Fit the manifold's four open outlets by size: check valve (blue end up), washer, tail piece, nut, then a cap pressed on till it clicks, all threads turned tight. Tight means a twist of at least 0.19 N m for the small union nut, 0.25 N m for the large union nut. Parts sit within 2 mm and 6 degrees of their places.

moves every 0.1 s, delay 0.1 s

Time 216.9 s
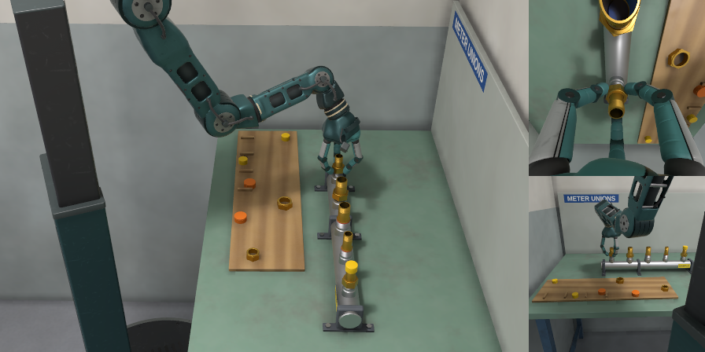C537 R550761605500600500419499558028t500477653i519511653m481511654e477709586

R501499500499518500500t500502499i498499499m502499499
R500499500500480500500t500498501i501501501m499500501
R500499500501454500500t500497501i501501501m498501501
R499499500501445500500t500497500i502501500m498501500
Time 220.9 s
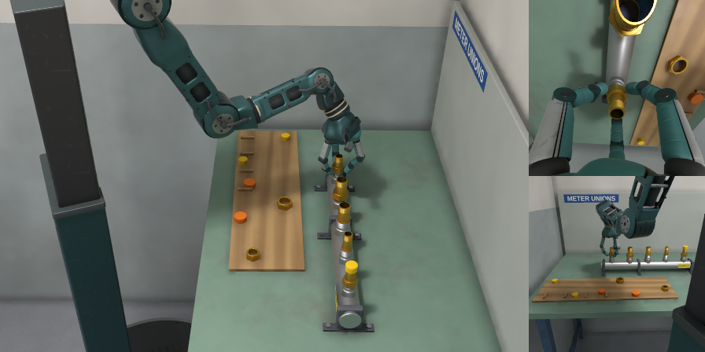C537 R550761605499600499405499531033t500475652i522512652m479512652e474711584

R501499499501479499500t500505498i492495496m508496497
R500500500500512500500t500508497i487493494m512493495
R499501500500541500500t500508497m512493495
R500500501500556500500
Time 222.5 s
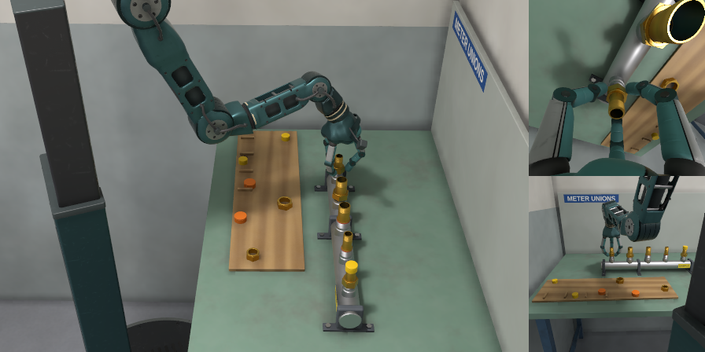C537 R551761604500600500400500499030t500476652i520512652m480511652e472712581

R500500500500541500500t500505498i491495496m509495496
R500500500500556500500t500503499i493496497m507496497
R500500500500559500500t500504499
R501500500500559500500t500505498i492495496m508495496
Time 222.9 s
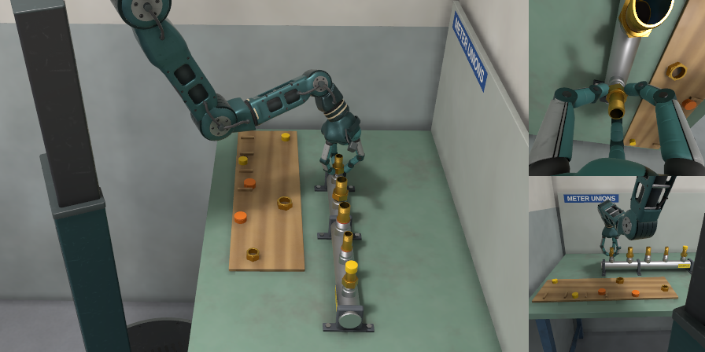C537 R550761605500600500408500540027t500478651i519511651m482511651e475711584

R501499500499552500500t500504498i493496497m507496497
R501499500499518500500t500501499i498499499m502499499
R500499500500480500500t500499500i501500500m499500500
R500500499501454500500t500498500i501500500m499501500
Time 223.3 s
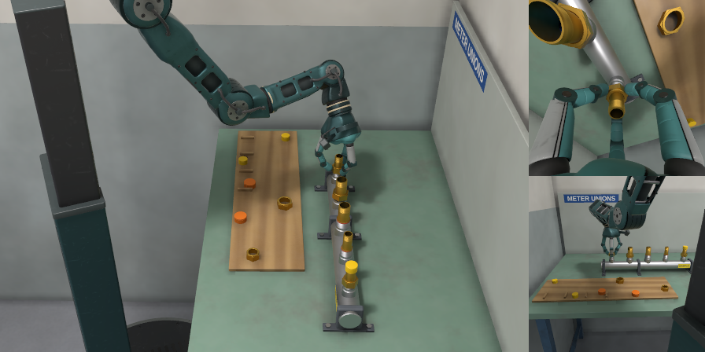C537 R551761605500600500449500586027t500478651i520511652m482511651e483705590

R499500499500445500500t500498500i501501500m498501500
R500500499500442500500t500497500i502501500m497502500
R500500500500444500500t500499502i499499501m499501501
R501500500501459499500t500497502i497498501m499501501
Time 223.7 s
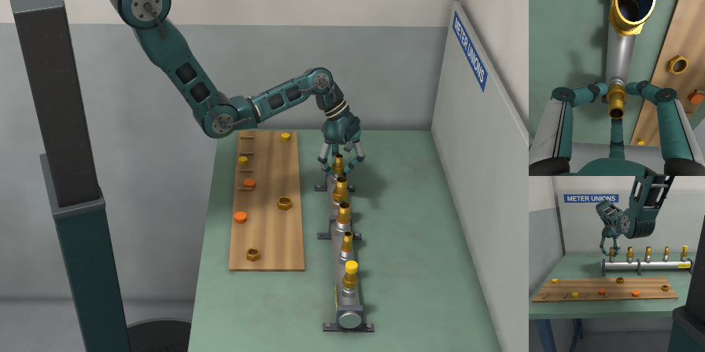C537 R550761604499600500405499531033t500474651i521512652m478512652e474711584

R501500500501480499500t500497501
R500500500500512500500i495497500
R499501500500541500500t500504499i496498498m504498498
R500500501500556500500t500509498i492495496m509495497
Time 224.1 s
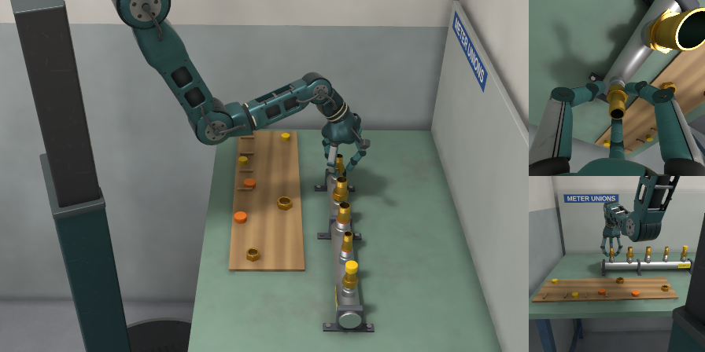C537 R551761604499600500400499502034t500471653i519511653m478513653e472712581

R501500502500559500500t500512496i488493493m513493494
R501499502499560500500
R501499501499553499500t500506498i491495496m508495497
R502498500499519499500t500501500i497498499m502499500
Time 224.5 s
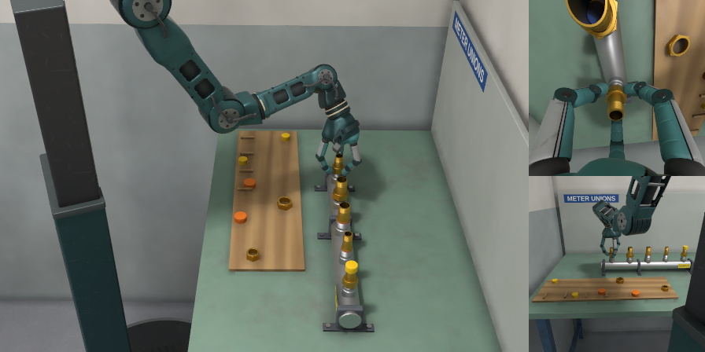C537 R550762604499600501424499566027t500477652i518510652m481511652e480708588

R501498500500481500500t500499500i501500500m499501500
R501499500500455500500t500498500i501500500m498501500
R500500499500445500500t500497500i501501500m497502500
R500500499500443500500t500497500i502501499m496502500
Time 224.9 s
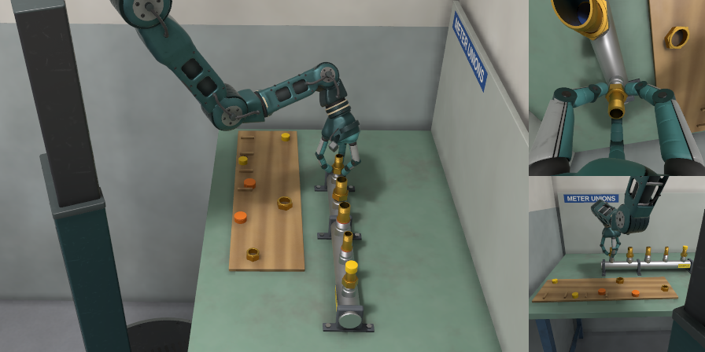C537 R551761605499600500425499566030t500476652i520511653m480512652e478708587

R500500499500445499500t500501501i499500500m501499501
R501500499500459499500t500503501i499500500
R501500499500476499500t500504501i499500500m503498501
R500500500500489500500t500505500m505497500
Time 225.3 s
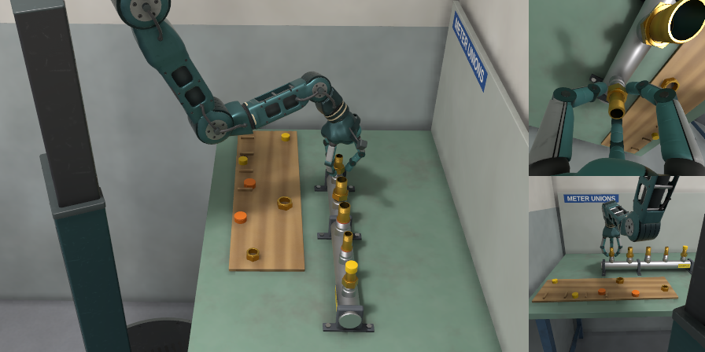C537 R551761605500600500400500499032t500475653i521512653m479512653e472712581

Rt500506500m505497500
Rt500506500m501500500
Rt500503498i495497498m505497497
R499501499500504500500t500506496i491495496m510494495
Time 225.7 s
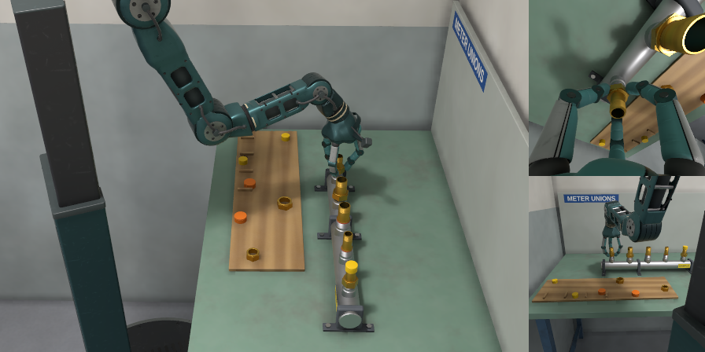C537 R551761605500600500401500489028t500479654i521512653m481511654e472712580

R499501499500523501500t500508495i488493495m513492493
R499500499500545501500t500507497i492496497m510494495
R499500500500557500500t500508497i492496497m511494495
R499500500499559500500i491495496m512493494
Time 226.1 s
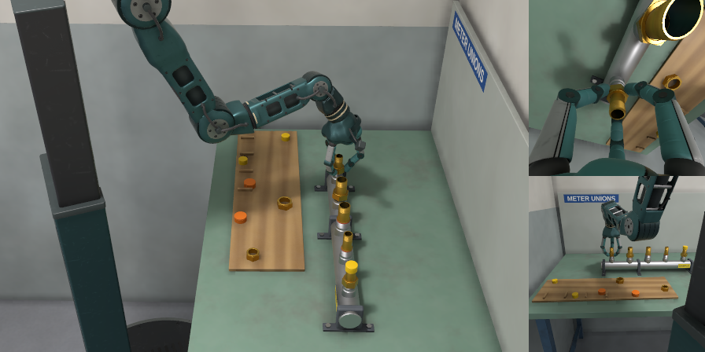C537 R551761605499600500400499510026t500479652i519511652m481511653e473712582

R500500500499559500500t500510496i490494496m513492494
R500500500499552500500t500508497i492495496m510494495
R500499500499518500500t500502499i497498499m503498499
R500499500500480500500t500499500i501500500m499500500
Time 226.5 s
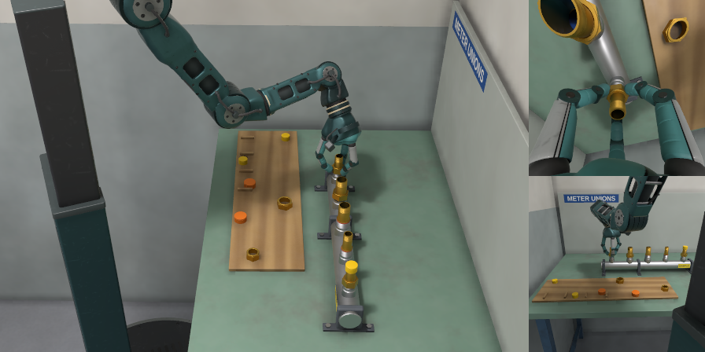C537 R551762604500600500447500585026t500480652i519511652m482511652e482706590

R499500500501454500500t500498500m499501500
R499500500500445500500t500498500i502501500m498501500
R500500500500442500500t500498500i502501500m498501500
R501500500500444499500t500501500i498499501m501499500
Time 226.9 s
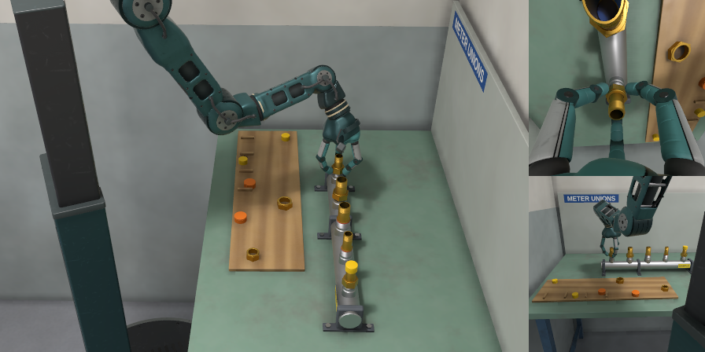C537 R550762604499600500413499550030t500476653i520512652m479512653e476710585

R501500500501459499500t500501499i496498500
R500500500500480499500t500503499i497498499m504498499
R500500500500512500500t500506497i494496496m508495496
R500500500500540500500t500507498i492496496m509495496
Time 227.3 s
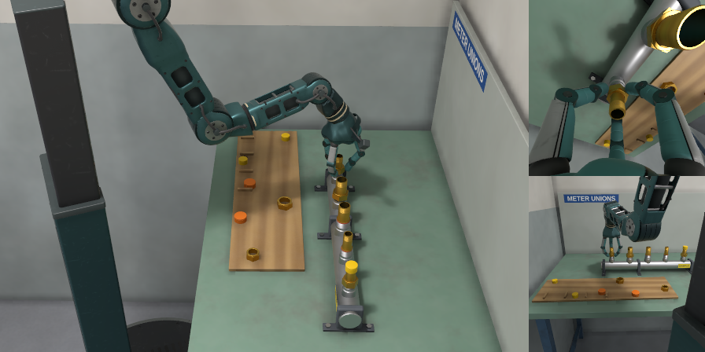C537 R551762605500600500400500494030t500477652i520512653m480512653e472712581

R500500500500556500500t500506498
R500499500500559500500t500506498m508495496
R500499500500559500500t500507497i492495496m509495495
R500499500499552500500t500506498i493496497m508496497
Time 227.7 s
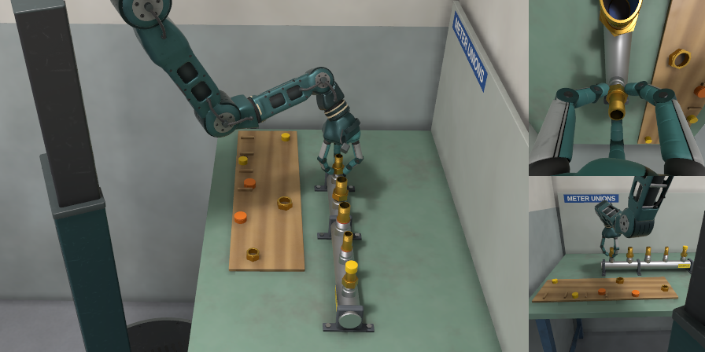C537 R551762605500600501419499558027t500478652i519511652m481511652e477709586

R500499500499518500500t500502499i498499499m502499499
R500499500500480500500t500499500i501500500m499500500
R500499500501455500500t500498500i501501500m499501500
R499499500500445500500t500498500i502501500m498501500
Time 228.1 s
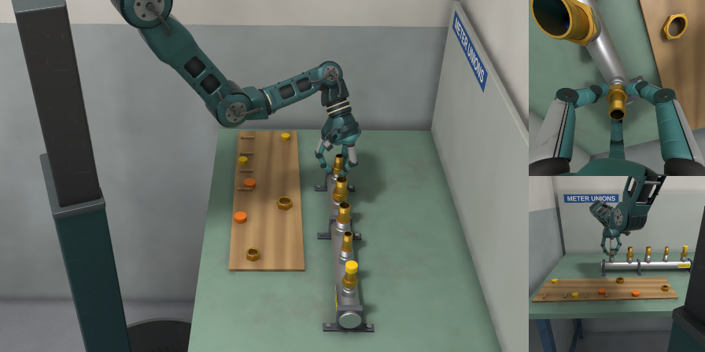C537 R551762605500600500444500583028t500478652i520511652m481511652e481707589

R500500499500442500500t500497500i502501500m497502500
R500500499500444500500t500499500i498499500m499500500
R501500499500459499500t500499500i496498500
R501500500500479499500m499500500
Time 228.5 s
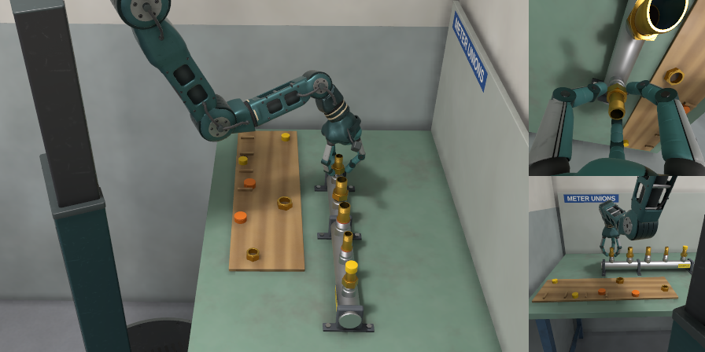C537 R550761605499600500401499512034t500474652i521512652m478513652e473712582

R500500500501512500500i496498500
R499501500501541500500t500503499i496498498m504498498
R499501501500556500500t500507498i492495496m509495497
R501500502499560500500t500509497i489493494m513493495
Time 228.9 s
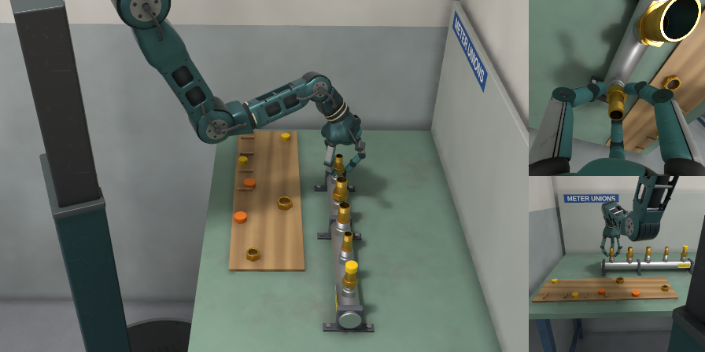C537 R551761604499600500400499510032t500474652i519511653m478513652e473712582

R501499501499560500500
R501499500499553500500t500505498i492495496m508496497
R501499500499519500500t500501499i497498499m502499499
R501499500499481500500t500499500i501500500m499501500
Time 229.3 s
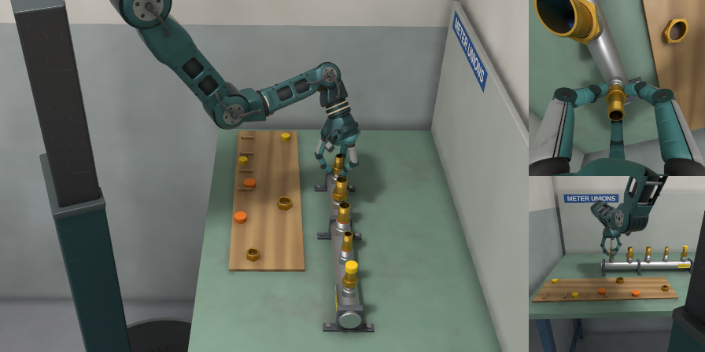C537 R550762605500600501446499584027t500477651i518511652m481511651e482706589

R500499500500456500500t500498500i501500500m498501500
R500499499500446500500t500497500i501501499m497502500
R500500498500442499500t500497500i502501499m497502500
R500500499500444499500t500501501i501500500m501500501
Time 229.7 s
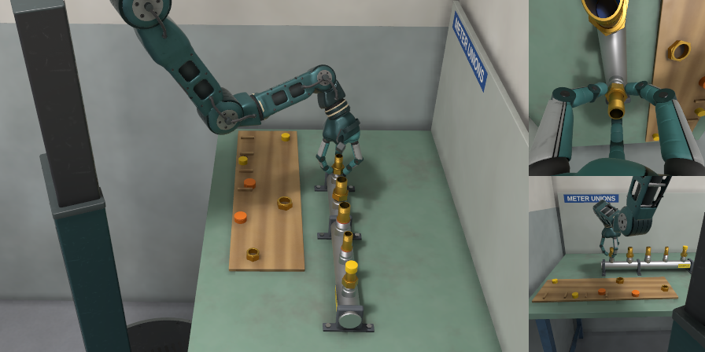C537 R550762605499600500413499550031t500475651i520512652m479512651e476710586

R501500499500459499500i501501501
R501500499500480499500t500503501i501501501
R500501500500512500500t500504500m504498500
R499501500500541501500t500505500m499500500
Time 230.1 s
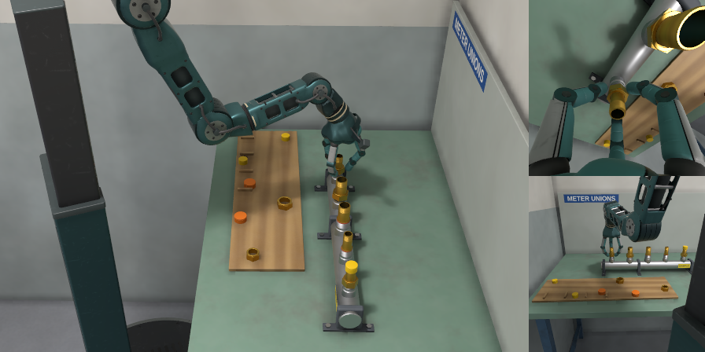C537 R551761605500600500400500495033t500475652i522513652m479512652e472712581

R500500500500556500500t500501500i499499500m501499500
R500500500499559500500t500504498i494496498m506497498
R500500500499559500500t500508496i489494495m511494495
R500500500500552500500t500507497i491495496m510495496
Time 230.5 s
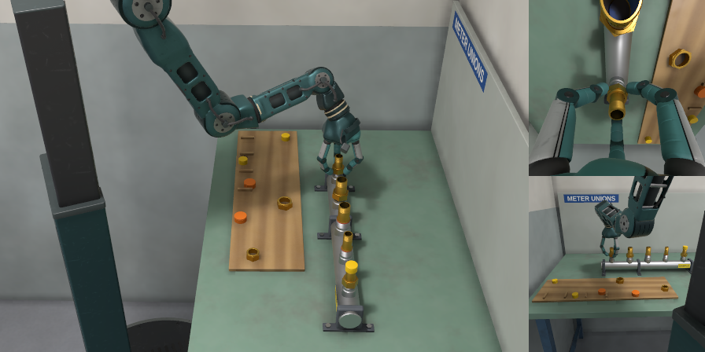C537 R551762605500600500419500558030t500477653i521512652m480512653e477709586

R500499500500518500500t500502499i499499499m502499499
R500499500500480500500t500499501i502501501m498501501
R500499500500454500500t500497501i503502501m497502501
R499499499500445500500t500497501i503502501
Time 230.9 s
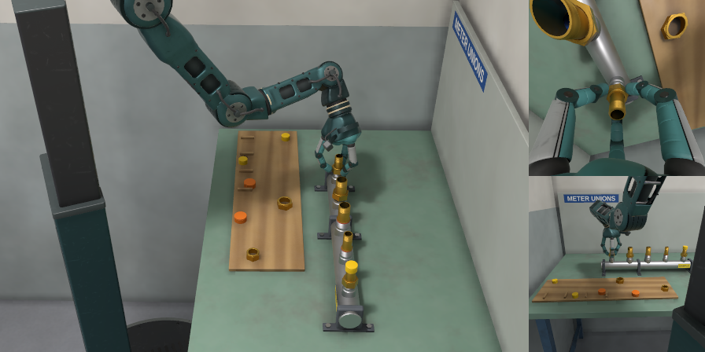C537 R551762605500600500445500583029t500478652i520512652m481511652e481707589

R500500499500442500500t500495500i504503500m496502500
R500500500500445499500t500504500i497498500m504498500
R501500500501459499500t500506500i495497500m506497500
R501500499500476499500
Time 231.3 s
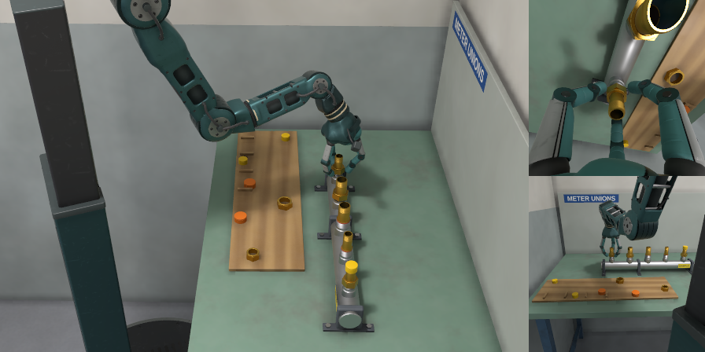C537 R550762605499600500401499512036t500474653i524514653m478513653e473712582

R500500499500489500500t500502499i499499499m502499499
Rt500505497i494497497m507496496
Rt500508496i490494495m512493494
Rt500511495i487493494m515492492
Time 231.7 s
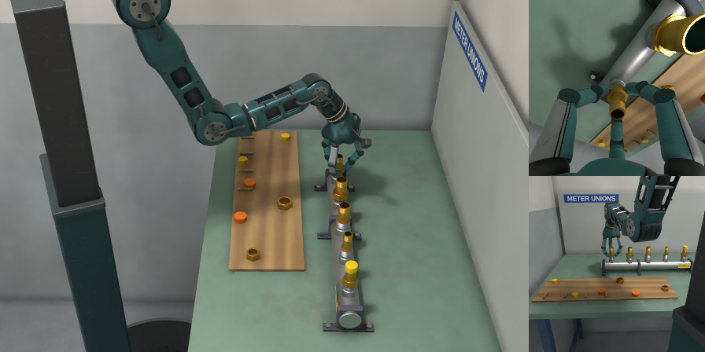C537 R551762605500600500401500489028t500479653i520512652m481511653e472713580

Rt500510496m514492493
hold
Ri489494495
hold
R499499499
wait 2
R499499499500523500500
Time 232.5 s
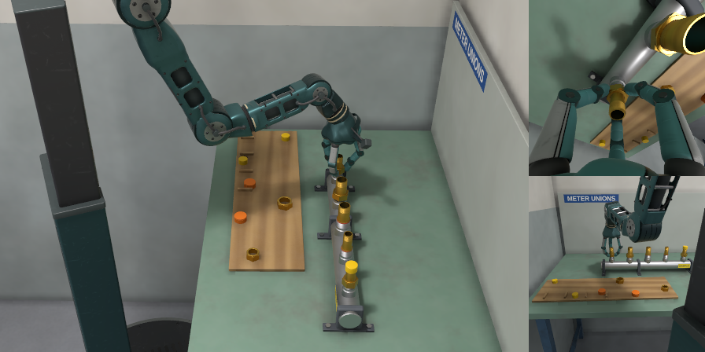C537 R551762605500600500401500489026t500479652i519511652m482511653e471713580

R499499499500546501500
R499499499500558500500
R499499499499559500500
R499499500499559500500
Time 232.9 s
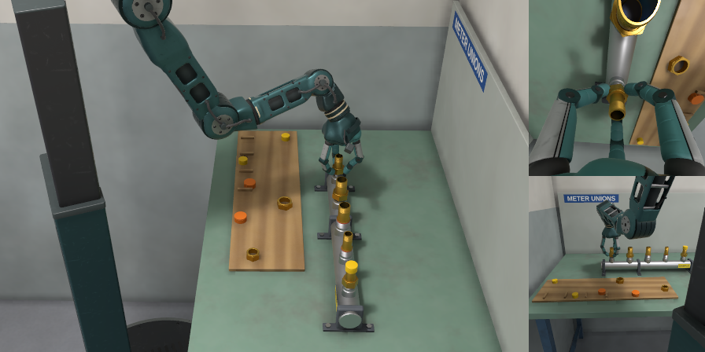C537 R551762604500600501413499549026t500479652i519511652m482511653e475711584

R499499500499552500500t500507497i492496496m511494495
R500499499500518500500t500503499i497499499m504498499
R499499500500480500500t500499500i501500500m499500500
R499499500500455500500t500498500m499501500
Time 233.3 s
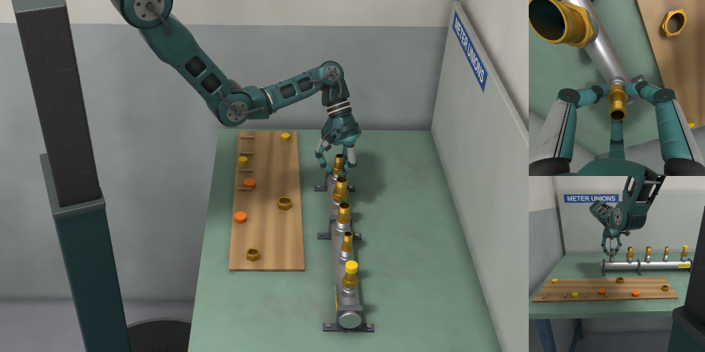C537 R551762604500600500444500583027t500479652i520511652m481511653e482706590

R499499499500445500500t500498500i501501500m498501500
R500500499500442500500t500498500i502501500m498501500
R500500500500444500500t500501500i498499500m502499499
R501500500501459499500t500501500i496498500m502499499
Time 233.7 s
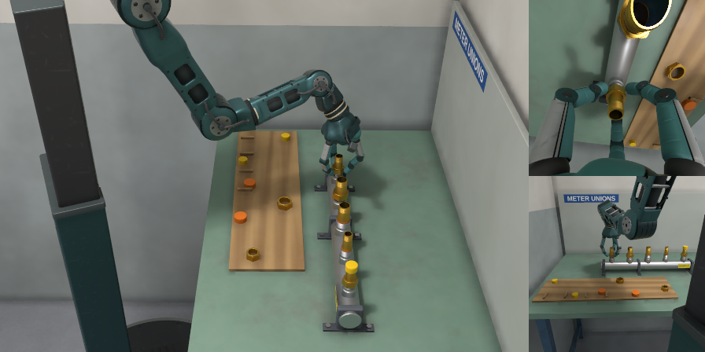C537 R550762604499600499402499521033t500475653i521512652m478513653e474711584

R501500500501480499500
R500500500500512500500t500502499i499500500m502499499
R499500500500541500500t500505498i496497498m506496498
R500500501500556500500t500508497i492495496m510494496
